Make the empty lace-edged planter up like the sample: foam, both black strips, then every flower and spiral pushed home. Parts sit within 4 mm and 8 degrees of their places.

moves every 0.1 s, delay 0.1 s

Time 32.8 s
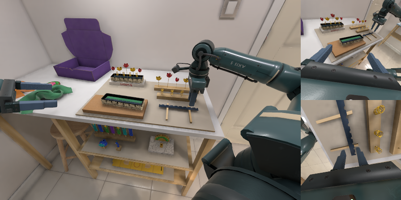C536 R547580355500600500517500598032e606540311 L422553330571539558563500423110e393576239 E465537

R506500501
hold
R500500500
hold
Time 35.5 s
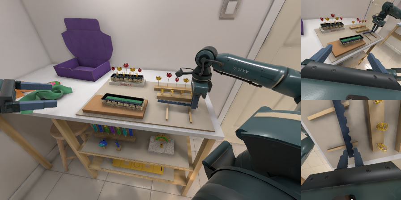C536 R548584355500600500527500596018e608540309 L422553330571539558563500423110e393576239 E465537

R460492494499536499500
R457494493499539499500e474491527
R456493492499540499500e472488526
R457493493499540499500e471487525
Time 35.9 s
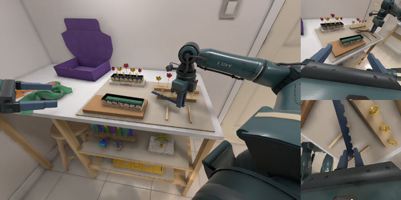C536 R533581352501600499566501575018e599538320 L423553330571539558563500423110e393576239 E465537

R456493495499541499500
R457494497499540499500
R457494498499540500500
R458494501499540500500
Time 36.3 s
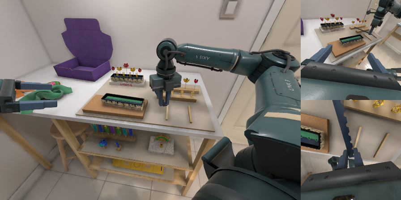C536 R512577350501600496598500519018e585532331 L422553330571539559564500423110e393576239 E465537

R458494503499540499500e465487515
R458494506499540500500
R458493508500540501500
R459493511500539501500
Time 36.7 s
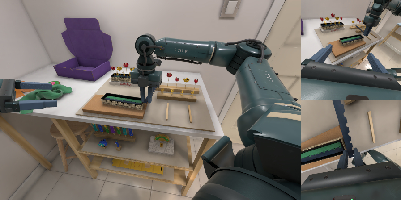C536 R494574352498600495592500461018e570527337 L423553331571539559564500423110e393576239 E465537

R459494513500539501500
R459494515499540501500
R460494517499540501500
R460494518500540501500
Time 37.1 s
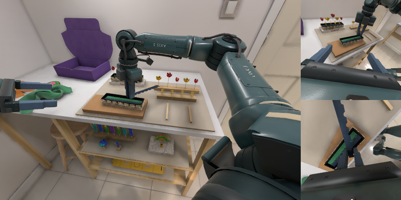C536 R477571358494600496555500417018e554524341 L422553330571539559564500423110e393576239 E465537

R460494519500539501500
R460494519500539501500
R463495518500536501500
R473498513501527501500
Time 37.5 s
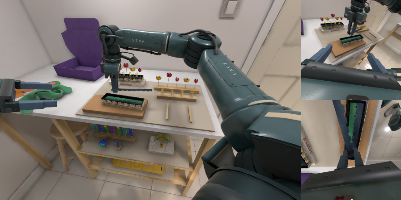C536 R460568366491600500501500400018e537522341 L422553330571539559564500423110e393576239 E465537

R482504506500517500500e481487492
R489507504500511500500e484472488
R494508505501507501500e490474489
R499511504e497490496
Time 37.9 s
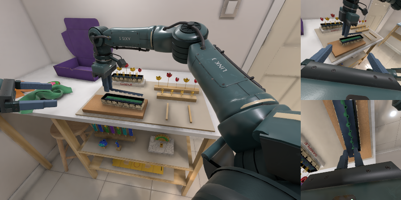C536 R452570369491600502477500403018e526517337 L423553331571539558563500423110e393576239 E465537

R501510501
hold
hold
hold
hold
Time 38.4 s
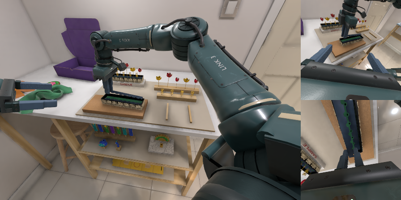C536 R452573370490599503475500403018e525514336 L422553330571539558563500423110e393576239 E465537

R498503498
R497505497
R498507498
R501508500
R502508500e500499500
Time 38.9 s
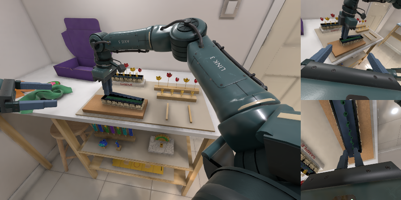C536 R452575369490599503475500403018e525515336 L422553330571539558563500423110e393576239 E465537

R501506500
hold
R500501500
hold
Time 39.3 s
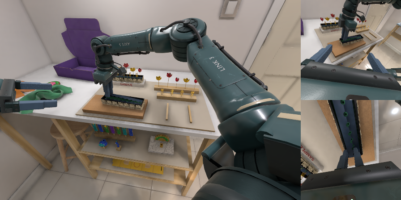C536 R452577369490599503476500403018e525515336 L422553330571539558563500423110e393576239 E465537

hold
R501500500500500500510
hold
hold
hold
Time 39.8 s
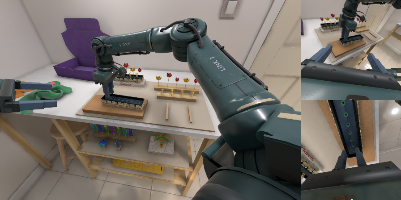C536 R452577369490599503476500403028e525515336 L422553330571539558563500423110e393576239 E465537

R500495500
R500487500
R504482501500496499500
R511481503501489497500
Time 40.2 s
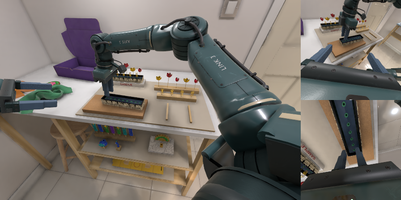C536 R452575369490599502476500403028e525514336 L422553330571539558563500423110e393576239 E465537

R522485504502479494500
R532493505503470492500
R537499506503464491500
R539501508503462490500
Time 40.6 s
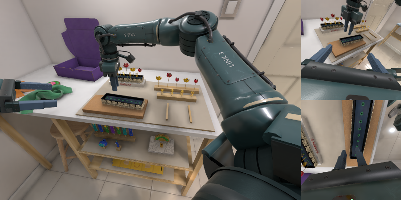C536 R461569370497600504504504400028e530511336 L422553330571539558563500423110e393576239 E465537

R539501508503462490500
R539501508503462490500
R539501508504463491500
R538500509505462492500
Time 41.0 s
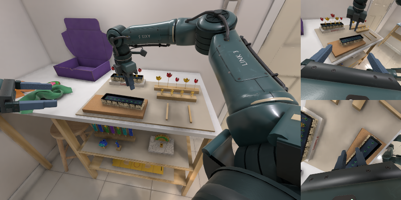C536 R479570374509599511562503422028e541511337 L422553330571539558563500423110e393576239 E465537

R537500509507462494500e540498496
R536500509509462497500e547500493
R535500509510462499500
R534500509510462499500
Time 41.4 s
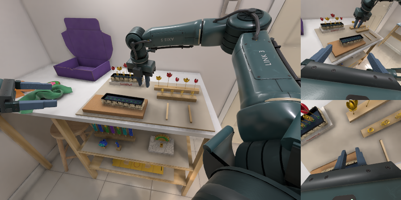C536 R495570378506596528594504467028e558510336 L422553330571539558563500423110e393576239 E465537

R533500509510463499500e556525487
R533500508510463499500e554532484
R529502507509465499500
R522506506508469499500
